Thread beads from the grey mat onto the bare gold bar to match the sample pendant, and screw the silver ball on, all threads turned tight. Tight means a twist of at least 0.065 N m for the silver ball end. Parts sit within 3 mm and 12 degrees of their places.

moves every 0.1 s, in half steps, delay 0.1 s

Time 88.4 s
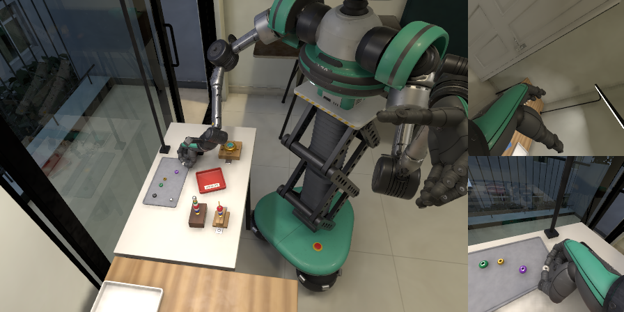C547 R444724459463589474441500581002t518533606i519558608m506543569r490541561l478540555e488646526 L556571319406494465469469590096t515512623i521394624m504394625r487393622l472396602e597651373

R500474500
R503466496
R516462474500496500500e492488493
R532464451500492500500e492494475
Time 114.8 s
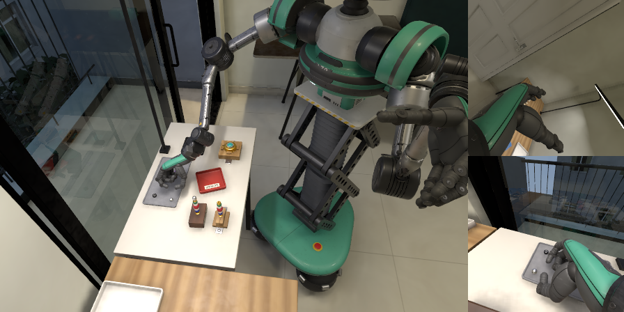C547 R438716423490585448402500518011t518528607i518565608m507543574r490540566l479539559e484640518 L556571319406494465469469590096t515512623i521394624m504394625r487393622l472396602e597651373

hold
R499506489
R498514477
R496522469
R496526469
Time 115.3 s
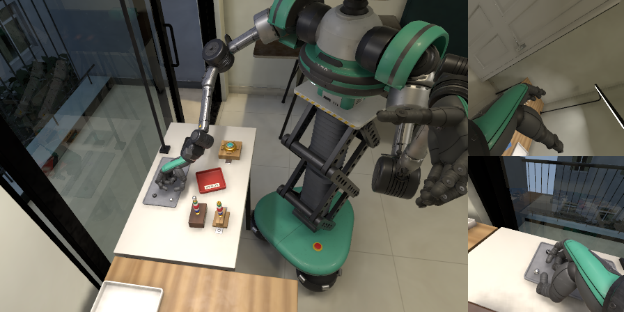C547 R438718419491585448402500518011t518528607i518565608m507543574r490540566l479539559e485642513 L556571319406494465469469590096t515512623i521394624m504394625r487393622l472396602e597651373

R497526479
R498520492
R500510500
hold
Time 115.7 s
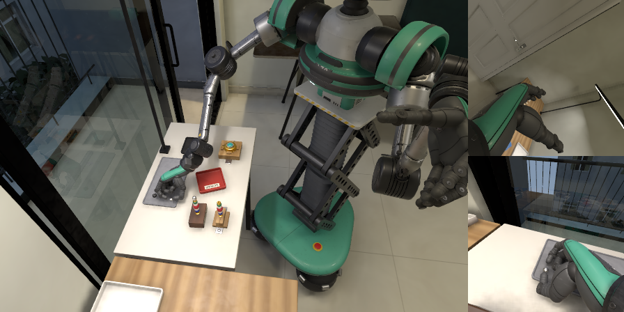C547 R437724416491585448402500518011t518528607i518565608m507543574r490540566l479539559e487645508 L556571319406494465469469590096t515512623i521394624m504394625r487393622l472396602e597651373

hold
Rt500502500i500497500
R500500500t500504500i500495500
Rt500504500i501494500
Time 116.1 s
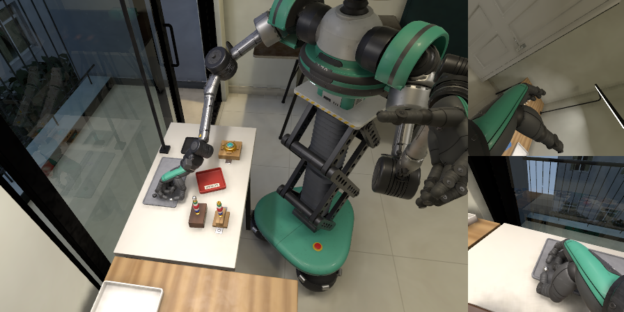C547 R437724416490585448402500518009t518529607i518564608m507543574r490540566l479539559e487645508 L556571319406494465469469590096t515512623i521394624m504394625r487393622l472396602e597651373

Rt500504500i501494500
Ri501494500
Ri501494500
Rt500498499i500499499
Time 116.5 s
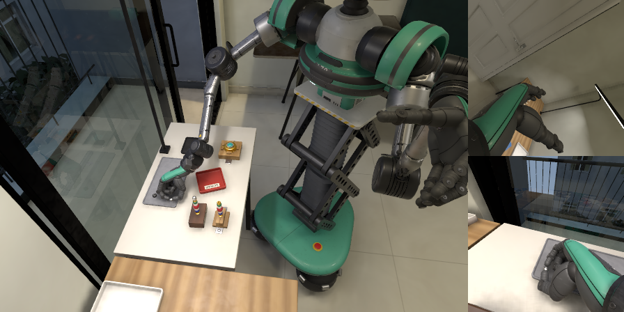C547 R437724416490585448402500518002t518533607i519557609m507543574r490540566l479539559e487645508 L556571319406494465469469590096t515512623i521394624m504394625r487393622l472396602e597651373

Rt500501498i500498498m500500498r500500499l500500499
Rm500500497r500500497l500500498
Rt500504499i500497499m500500497l500500497
Rm500500497r500500497
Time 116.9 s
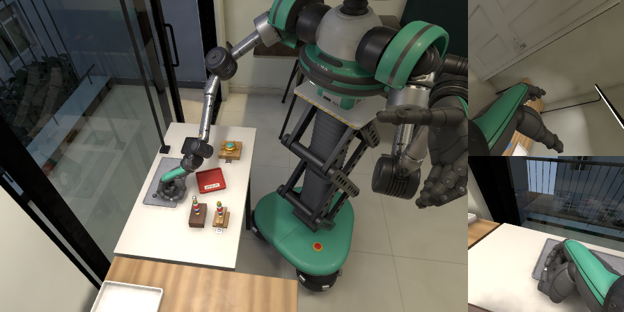C547 R437724416490585448402500518003t518532606i519557608m507543572r491540564l479539558e487645508 L556571319406494465469469590096t515512623i521394624m504394625r487393622l472396602e597651373

Rt500502499r499501498l500501498
Rm500500498
Ri501496498r500501499
R500494500
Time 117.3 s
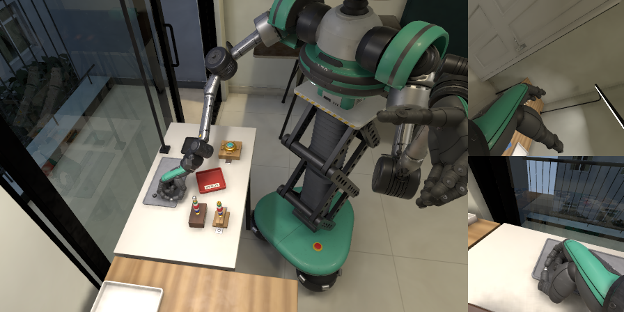C547 R437724416490585448402500518002t518533607i518557609m507543569r490541561l478540556e487645508 L556571319406494465469469590096t515512623i521394624m504394625r487393622l472396602e597651373

R500484500
R500472500e488482508
R505460497
R524448490500502500500
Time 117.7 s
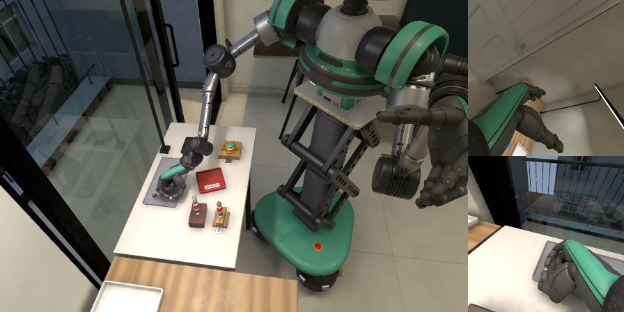C547 R437718416490585448402500519002t518533607i519557609m507543569r490541561l478540555e485642510 L556571319406494465469469590096t515512623i521394624m504394625r487393622l472396602e597651373

R547440482500506500500
R564434476500510500500
R575430470500510500500e495488485
R584436466500510500500e499492470
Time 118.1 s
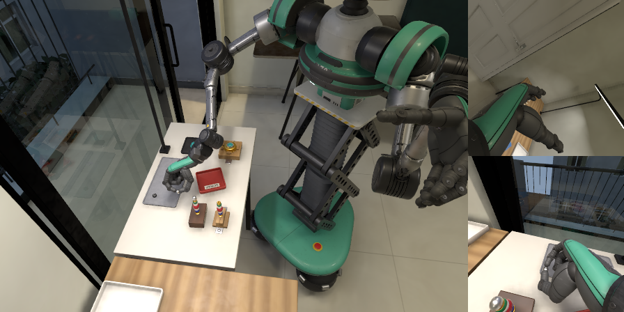C547 R450704411487585449403500524002t518533607i519557609m507543569r490541561l478540555e484639510 L556571319406494465469469590096t515512623i521394624m504394625r487393622l472396602e597651373

R587446464502512499500e504500458
R594462461502514499500e514510447
R598476459500514500500e522516436
R594488461500512500500e529518435
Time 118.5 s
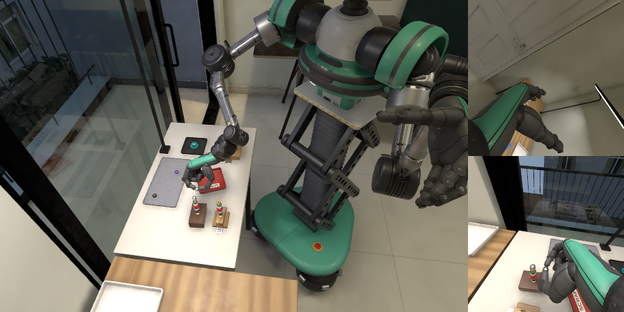C547 R469695402482585450406500534002t518533607i519557609m507543569r490541561l478540555e486641499 L556571319406494465469469590096t515512623i521394624m504394625r487393622l472396602e597651373

R582498467500510500500e531518440
R558500477500508500500
R533500486500506500500
R515502495
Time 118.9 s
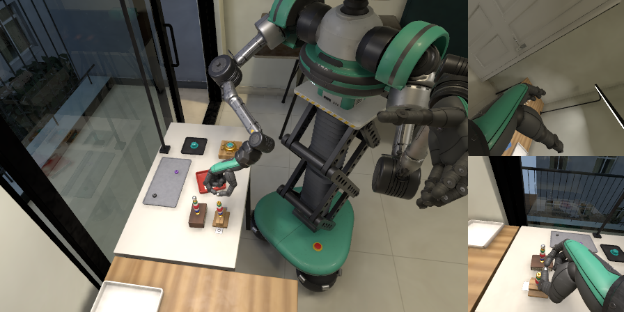C547 R482695397479585452408499539002t518533607i519557609m507543569r490541561l478540555e491643491 L556571319406494465469469590096t515512623i521394624m504394625r487393622l472396602e597651373

R504504498
R498504501
R498502501
hold
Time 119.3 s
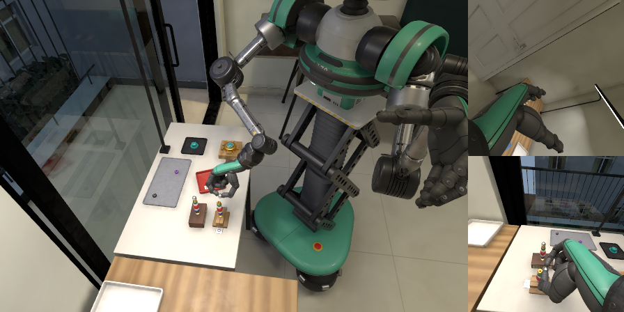C547 R482696397479585452408500540002t518533607i519557609m507543569r490541561l478540555e492644489 L556571319406494465469469590096t515512623i521394624m504394625r487393622l472396602e597651373

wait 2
R496500491
R492500484
R493504486
R498508492
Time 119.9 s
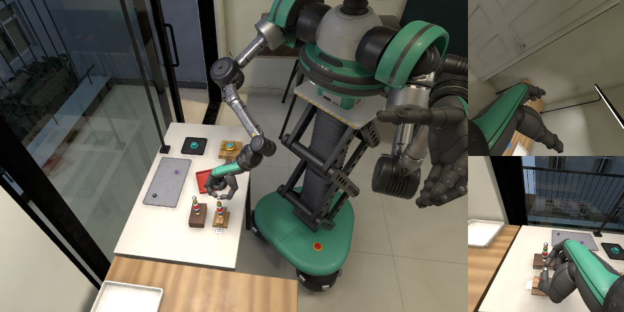C547 R481696394479585452408500540002t518533607i519557609m507543569r490541561l478540555e493644488 L556571319406494465469469590096t515512623i521394624m504394625r487393622l472396602e597651373

R499508498
R500506500
R501508502
R501508502
